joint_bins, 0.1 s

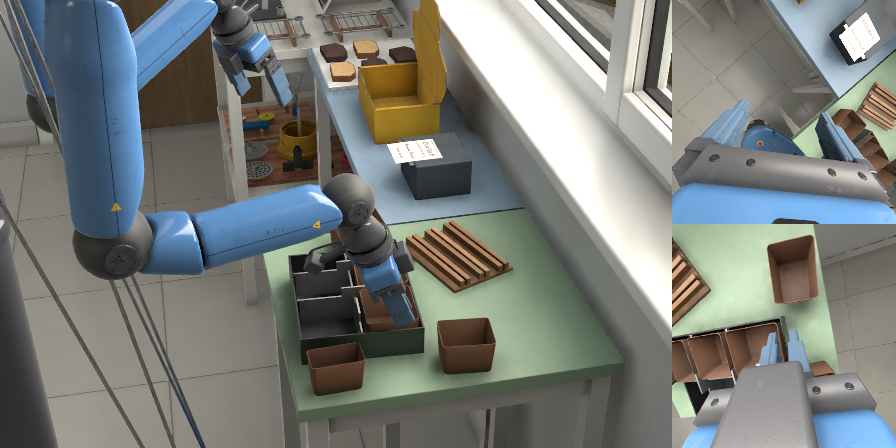R joints 2 -11 103 -2 -71 18, 443 -234 869, 35 -5 -93, -32 -95 -7, 16. L joints 12 -7 125 0 -97 -166, 438 291 1006, 34 7 -94, 42 -90 8, 94. Torso joints 803. Base. Camera -137 -1320 1816, 34 77 -54, 91 -42 -3

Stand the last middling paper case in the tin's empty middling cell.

137 137 120 131 126 120 43 128 128 128 128 128 128 255 128 128 128 128
